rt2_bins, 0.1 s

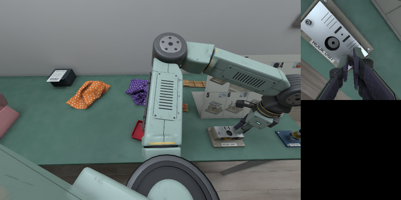R 589 -252 847, 0 0 -100, 94 -33 0, 7. Base. Head 22 50. Camera 227 29 1324, 60 24 -77, 37 -93 0

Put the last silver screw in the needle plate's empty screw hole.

0 129 128 128 128 128 84 241 128 128 128 128 128
